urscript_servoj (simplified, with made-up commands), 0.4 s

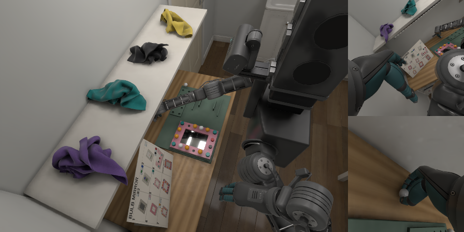R joints 53 -2 -55 33 5 -64 53, 690 -130 24, -13 -23 -97, 96 -28 -6, 24, tips 15 24 125, 23 63 126, 6 63 126, -10 40 66. L joints 112 134 -24 138 142 -114 23, 72 374 574, 0 0 -100, -100 0 0, 96, tips 15 12 123, 21 -106 124, 4 -106 125, -13 -107 122. Torso joints 661. Base. Camera 159 537 1250, 28 -47 -84, -93 -36 -11
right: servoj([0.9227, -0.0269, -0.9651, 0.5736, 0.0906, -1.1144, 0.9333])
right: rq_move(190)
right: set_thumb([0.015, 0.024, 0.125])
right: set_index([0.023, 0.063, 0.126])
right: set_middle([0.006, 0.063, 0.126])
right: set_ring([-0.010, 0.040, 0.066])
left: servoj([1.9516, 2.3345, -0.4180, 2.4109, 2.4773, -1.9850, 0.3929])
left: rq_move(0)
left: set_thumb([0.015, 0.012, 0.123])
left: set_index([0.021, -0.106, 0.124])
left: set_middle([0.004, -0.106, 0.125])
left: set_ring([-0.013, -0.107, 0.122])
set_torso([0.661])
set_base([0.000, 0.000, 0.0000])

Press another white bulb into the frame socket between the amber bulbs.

right: servoj([0.9053, 0.0034, -0.9621, 0.6347, 0.1012, -1.1222, 0.9094])
right: rq_move(237)
right: set_thumb([0.016, 0.041, 0.121])
right: set_index([0.023, 0.058, 0.124])
right: set_middle([0.006, 0.058, 0.123])
right: set_ring([-0.010, 0.041, 0.061])
left: servoj([1.9517, 2.3348, -0.4177, 2.4113, 2.4782, -1.9849, 0.3935])
